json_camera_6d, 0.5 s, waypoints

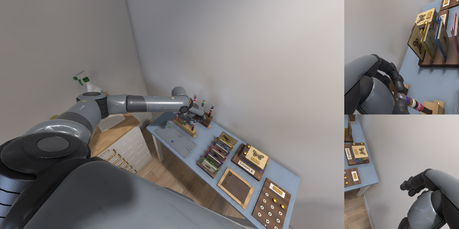R 708 230 73, 1 80 60, 13 -59 80, 96, tips 17 -13 122, 29 106 123, 6 107 125, -18 107 121. L 140 36 726, 0 60 80, -100 2 -2, 3, tips 18 -32 108, 25 -59 109, 6 -44 75, -13 -40 66. Base. Head 22 53. Camera 1558, 0 -60 -80
{"right": {"position": [0.708, 0.230, 0.073], "rotation": [-0.992, -0.065, 0.110, 0.127, -0.592, 0.796], "gripper": 0.096, "thumb": [0.017, -0.013, 0.122], "index": [0.029, 0.106, 0.123], "middle": [0.006, 0.107, 0.125], "ring": [-0.018, 0.107, 0.121]}, "left": {"position": [0.140, 0.036, 0.726], "rotation": [0.026, 0.802, -0.596, -1.000, 0.019, -0.019], "gripper": 0.003, "thumb": [0.018, -0.032, 0.108], "index": [0.025, -0.059, 0.109], "middle": [0.006, -0.044, 0.075], "ring": [-0.013, -0.040, 0.066]}, "base": [0.000, 0.000, 0.000], "head": [0.381, 0.923]}

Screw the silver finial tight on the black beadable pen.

{"right": {"position": [0.707, 0.230, 0.072], "rotation": [-0.992, -0.065, 0.111, 0.127, -0.593, 0.795], "gripper": 0.096, "thumb": [0.017, -0.013, 0.122], "index": [0.029, 0.106, 0.124], "middle": [0.006, 0.107, 0.125], "ring": [-0.018, 0.107, 0.121]}, "left": {"position": [0.140, 0.036, 0.726], "rotation": [0.018, 0.803, -0.596, -1.000, 0.012, -0.013], "gripper": 0.000, "thumb": [0.021, -0.048, 0.099], "index": [0.024, -0.041, 0.098], "middle": [0.006, -0.044, 0.072], "ring": [-0.013, -0.040, 0.063]}, "base": [0.000, 0.000, 0.000], "head": [0.380, 0.922]}
